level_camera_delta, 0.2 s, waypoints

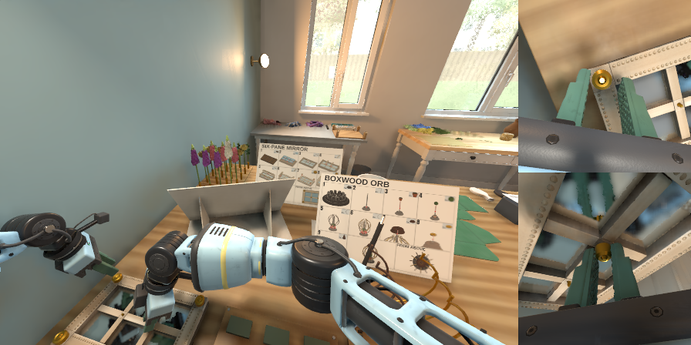R -269 524 219, -36 91 -22, 53 0 -85, 15. L -427 480 330, 23 94 24, 73 0 -69, 30. Base. Head -15 28. Camera 565, 0 47 89, 100 0 0

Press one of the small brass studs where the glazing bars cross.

R500502500499500500485 L500501500499500500500 B500500500
